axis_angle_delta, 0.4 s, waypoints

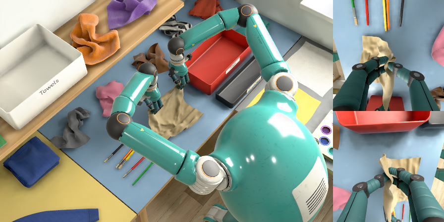R 503 -128 123, -4 1 -100, -100 1 4, 0, tips 0 -5 143, 12 6 145, -12 6 145. L 507 43 124, -3 0 -100, 100 -1 -3, 0, tips 0 5 143, 12 -8 145, -12 -7 146. Base. Camera -264 768 1614, 39 -41 -82, -76 -65 -4

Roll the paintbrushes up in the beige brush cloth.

right position: 3.4 0.0 -3.1; rotation: -0.04 -1.00 0.00 0.2; thumb: 0.0 0.9 -0.5; index: 0.0 -0.9 -0.4; middle: 0.0 -0.9 -0.4
left position: 3.4 0.0 -3.1; rotation: -0.08 -0.97 0.22 0.2; gripper: 0.0; thumb: 0.0 -0.8 -0.3; index: 0.0 0.6 -0.2; middle: 0.0 0.8 -0.3
base: 0.0 0.0 0.0
